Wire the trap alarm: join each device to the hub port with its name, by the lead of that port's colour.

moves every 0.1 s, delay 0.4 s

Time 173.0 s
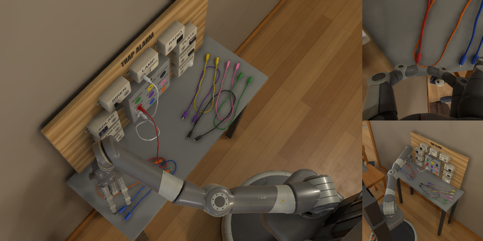C567 R436858335480597486559500419020t500477658i530625657m500520660r470621661e539819312

R498512504
R497517504r500503497
R497519504r500503497
R498516503r500506494
R499512502
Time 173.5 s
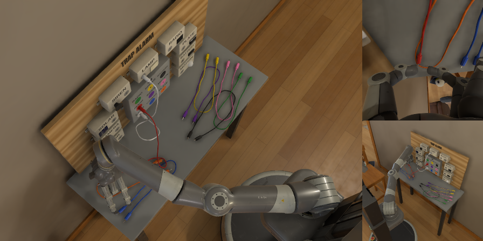C567 R436860336480597486559500419020t500477658i530625657m500520660r470619662e539819312

hold
R500502500
hold
hold
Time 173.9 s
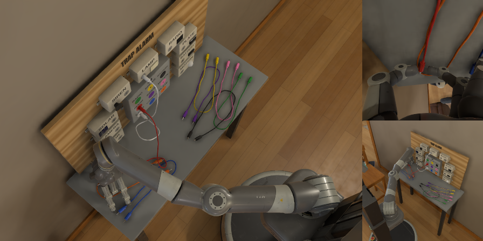C567 R435867338480597486559500419020t500477658i530625657m500520660r470618663e538823313

hold
hold
Rt500504500m500496500
Rt500505500m500495500
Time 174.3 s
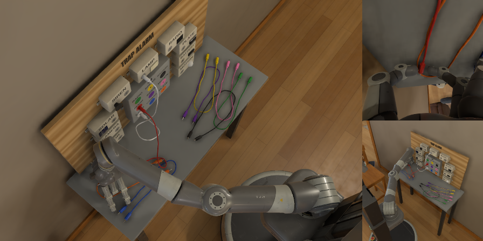C567 R435868338481597485559499419020t500477658i530626656m500520660r470619662e538823313

Rt500505500
Rt500504500m500495500
Rt500504500m500495500
Rm500495500
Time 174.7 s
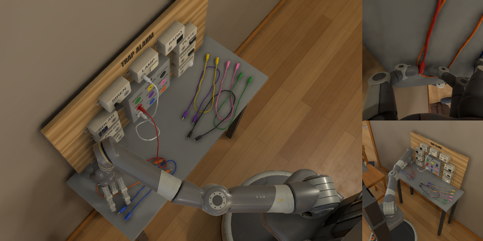C567 R435868338481597485559499419016t500479658i530626656m500518660r470619662e538823313

Rt500501499m500500501
Rt500502498i500497502m500495498r500505496
Rt500505497i500493506m500491495r500501499
Rt500507496m500487493r500497503
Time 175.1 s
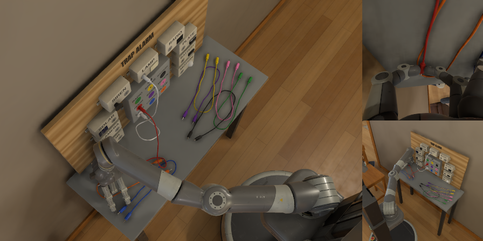C567 R435868338481597485559499419007t500483659i530626656m500513660r470619662e538823313

Rt500508496i500493506r500493506
Ri500493506r500493505
Ri500493506r500493505
Ri500493506
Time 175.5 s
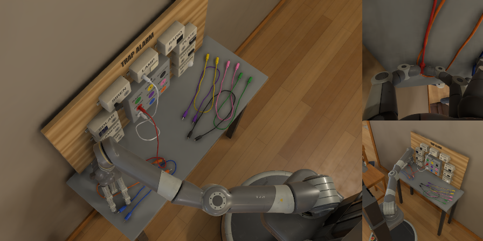C567 R435868337481597485559499419006t500483658i530625657m500512660r470619662e538823313

hold
R499500501
R502495500i500493506r500501499e500502492
R507490499e500502485
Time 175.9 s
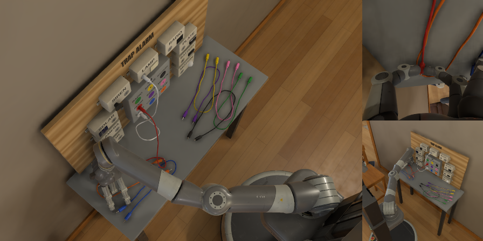C567 R435868337481597485559499419006t500483659i530624658m500512660r470608670e538823313

R516488495i500492506e502504471
R523491493i500492506
R526499493i500492506
R524506495i500492505
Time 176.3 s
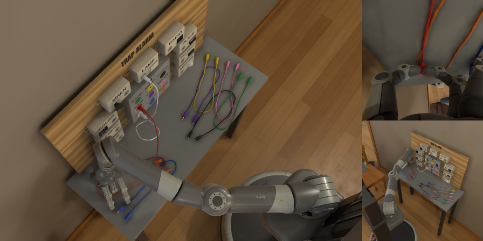C567 R436867337481597485559499419006t500483659i530620661m500512660r470605672e538823313

R517510497i500492505
R509511498i500493504
R504510501i500492505
R501508501
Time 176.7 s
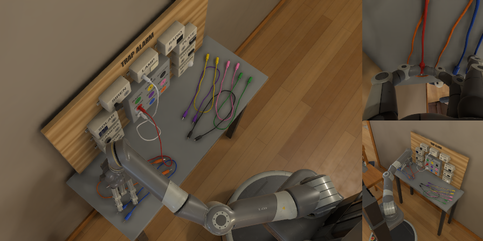C567 R446864335479597485559500419006t500483659i530611668m500512660r470603674e540826298

hold
Ri500494504
hold
Ri500495503
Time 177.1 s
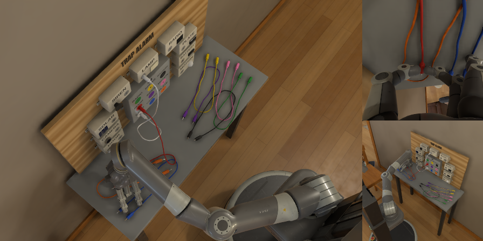C567 R449866334482597484558497419006t500483659i530608670m500512660r470603674e541827293

R500506500503499503500i500497502
hold
hold
Ri500497502
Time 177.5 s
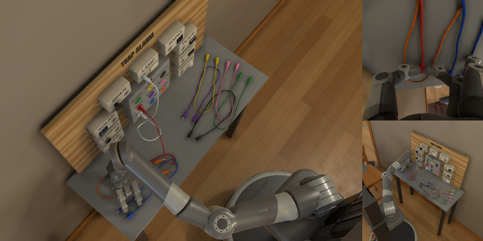C567 R449867334483597483558496419006t500483659i530608670m500512660r470603674e541826294

hold
hold
Ri500497502
hold
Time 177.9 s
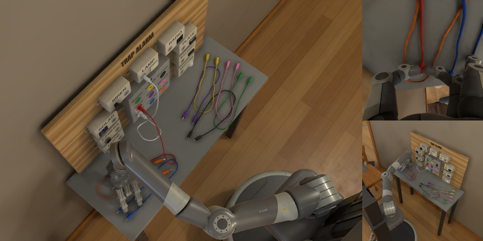C567 R450867334482597483558496419006t500483659i530609669m500512660r470603674e541826294

hold
hold
R500500500500500500500
hold
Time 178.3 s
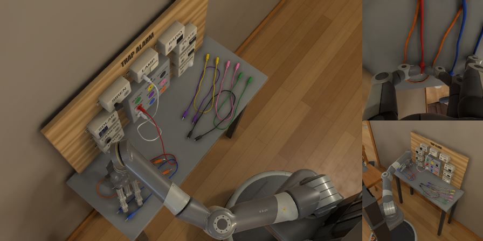C567 R450867334482597483558497419006t500483659i530610669m500512660r470603674e541826294

hold
hold
hold
hold
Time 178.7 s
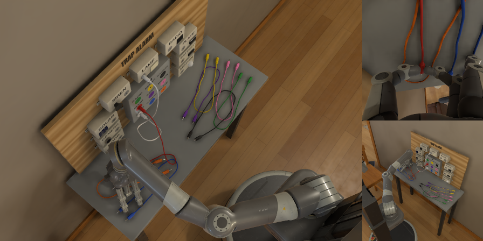C567 R450867335484597482558495419006t500483659i530608670m500512660r470602674e541826295

R500500500500500500500
hold
hold
hold
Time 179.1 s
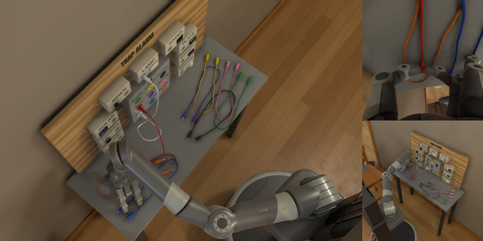C567 R450867334483597483558496419006t500483659i530608670m500512660r470602674e541826294

Ri500500499r500504498
Rt500506496i500502499m500491495r500508494
Rt500500498i500505496m500500498r500516488
Rt500496499i500512491m500506499r500513491
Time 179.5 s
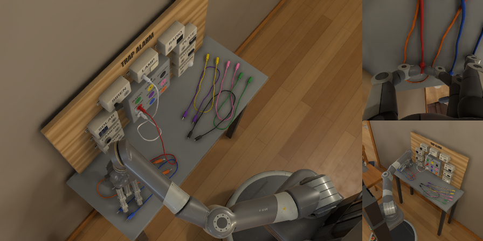C567 R450867334484597482558495419006t500483659i530608670m500512660r470602674e541826295

Rt500495500i500511491m500508500r500514490
Rt500495500i500511491r500509492
hold
Rt500499500m500501500r500504497
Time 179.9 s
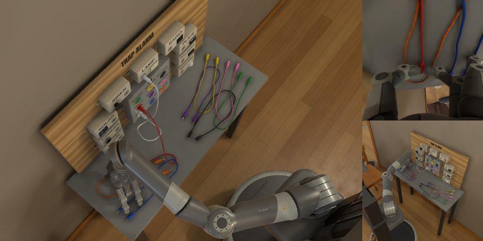C567 R450867334483597483558495419006t500483658i530611668m500513660r470613666e541826295

hold
R500502500501500501500r500504496
R499504499503499503500r500501499
hold
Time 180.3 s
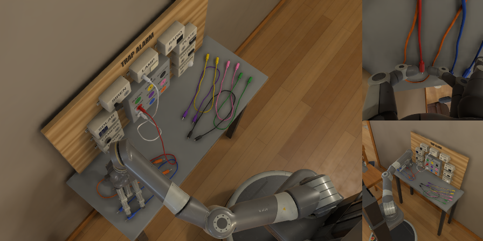C567 R450867334483597483558496419018t500478658i530624658m500520660r470620661e541826295

R500501500501500501500
R500500501
R500499500
R501497500
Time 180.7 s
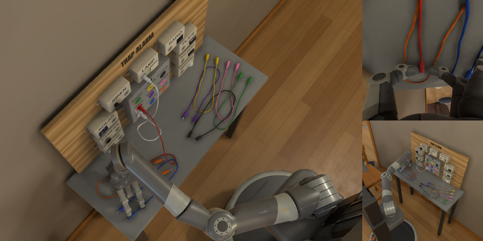C567 R449868334481597485559499419018t500478658i530624657m500520660r470625657e542827292

R501495500
R502486498501498500500
R505476495501495499500
R509468491503486496500
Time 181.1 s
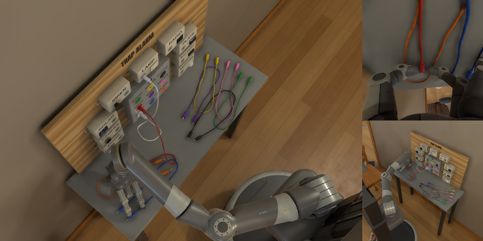C567 R449867334481597485559499419018t500478658i530625657m500520660r470625657e542827292

R512465490506477494500
R513469489508470493500
R512476489509465493500
R510483489511464494500
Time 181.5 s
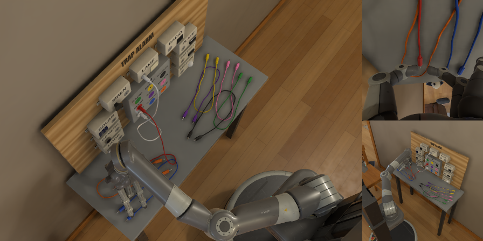C567 R451860333483597485564500423018t500478658i530625657m500520660r470624657e542823292

R510487490511464495500e505488493
R509490490511463496500
R508493492511463497500
R507494492511464499500
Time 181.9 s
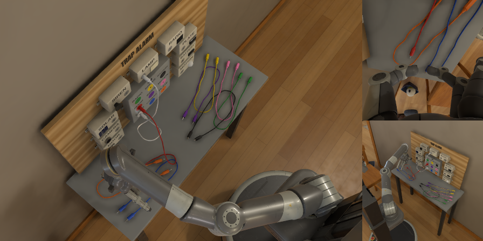C567 R457848328497600494592500461018t500478658i530625657m500520660r470624657e545809294

R506495493511464501500
R506497494511464502500
R505498495511463503500e526496459
R504500497510463505500e527496461
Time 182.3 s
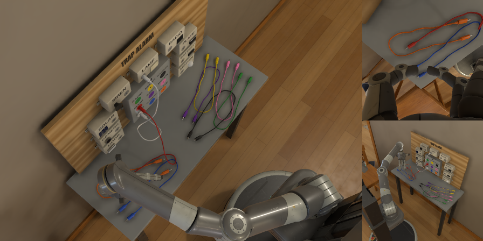C567 R460844325501599510599498517018t500478658i530625657m500520660r470624657e548804287

R503501499510464507500e529494464
R503502500509465509500
R502504501508464510500
R502506505507465512500e528479484
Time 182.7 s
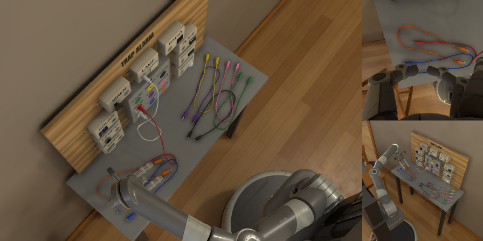C567 R462843323487597523574495567018t500478658i530625657m500520660r470624657e558800271

R501507507506467513500e524475494
R500508507504471513500e518470505
R500508508502475513500e511469515
R499509509501476512500e505469523
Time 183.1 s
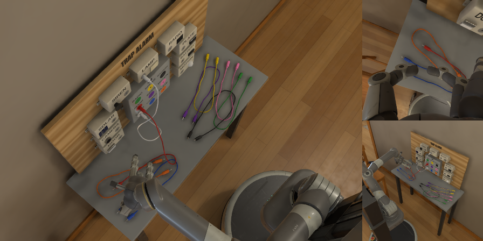C567 R462844323462590520528491596018t500478658i530625657m500520660r470624657e571795259

R500511511499478512500e500467534
R500513512498479512500e498461548
R501514511498479513500e493466555
R502516512497480513500e485482550
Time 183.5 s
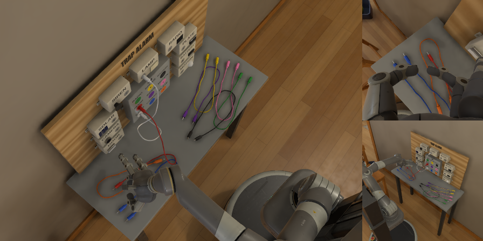C567 R462848325441580502487487598018t500478658i530625657m500520660r470624657e579782260

R503521513497482513500
R504523514496484513500
R505522513497488511500e477508538
R505519511498493508500
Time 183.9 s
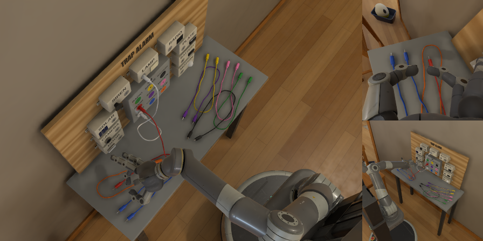C567 R462853329430568479458484589018t500478658i530625657m500520660r470624657e577768279

R504510506498497504500
R501503503
hold
R500500500500500500500
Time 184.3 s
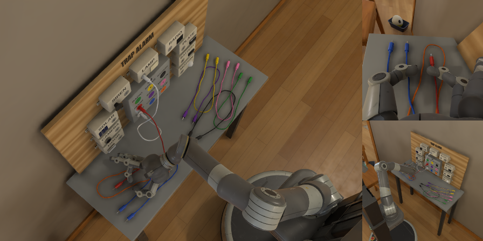C567 R463863334426555462443478579018t500478658i530625657m500520660r470624657e568769296

hold
hold
R499500501
R494500502498498499500
R489501502496497497500
